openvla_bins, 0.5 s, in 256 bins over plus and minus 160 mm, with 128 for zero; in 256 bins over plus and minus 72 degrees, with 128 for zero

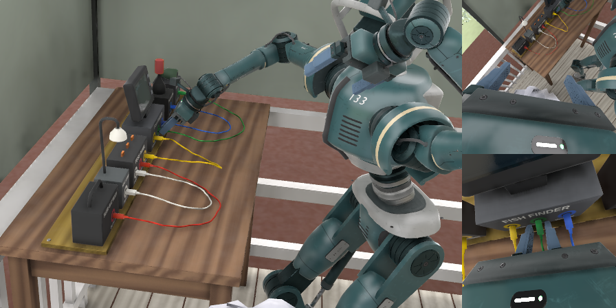R -209 -81 2005, -69 60 40, 12 -45 89, 24. L 192 -139 1169, -58 33 75, 81 22 54, 110. Base. Camera 1747, 7 -88 -46

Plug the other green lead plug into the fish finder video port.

142 109 118 128 128 128 116 128 128 128 128 128 128 255 128 128 128
